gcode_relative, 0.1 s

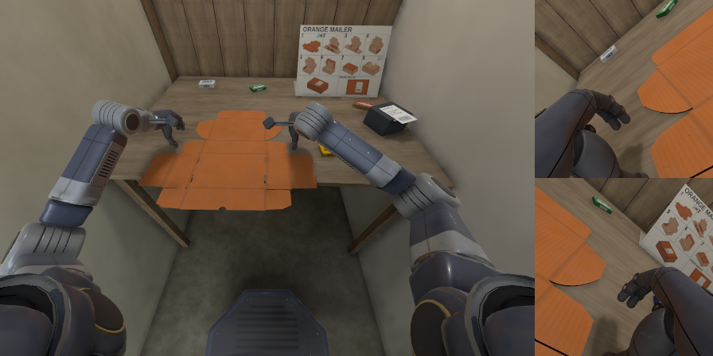R 638 -92 45, 28 -1 -96, 96 -3 28, 63, tips 14 5 124, 24 82 125, 6 83 125, -10 40 66, -21 39 59. L 650 329 46, 27 -1 -96, -96 3 -27, 63, tips 17 -5 125, 24 -83 126, 6 -83 125, -10 -40 66, -21 -39 60. Base. Head 0 50. Camera 111 1 443, 64 0 -77, 0 -100 0

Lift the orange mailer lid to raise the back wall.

T1 G91 G1 X0.0 Y0.0 Z0.0 A0.0 B0.0 C0.0 S57.3
T1 M100 (thumb) 0.0 0.9 0.1
T2 G91 G1 X0.0 Y0.0 Z0.0 A0.0 B0.0 C0.0 S57.5
T2 M100 (thumb) -0.5 -0.9 0.0
